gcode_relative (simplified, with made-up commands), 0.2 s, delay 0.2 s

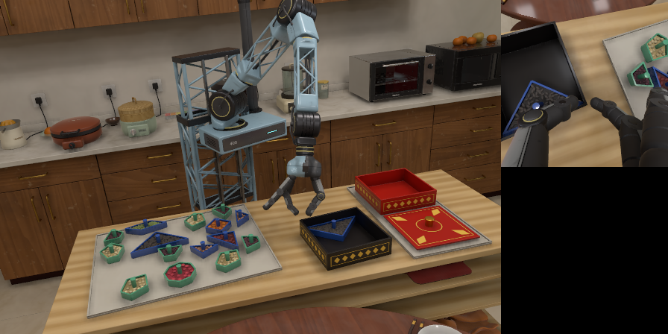R 714 -120 103, 26 -32 -91, -65 -75 8, 20, tips 0 -23 176, 30 116 164, 0 21 178, -30 116 164. Base. Camera 1674 -870 782, -79 47 -39, 54 84 -9

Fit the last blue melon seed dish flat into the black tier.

G91 G1 X-26.1 Y-42.5 Z0.2 A0.0 B0.9 C-1.8 S20.6
M100 (index) 0.0 2.6 -2.2
M100 (ring) 0.0 1.6 -1.1
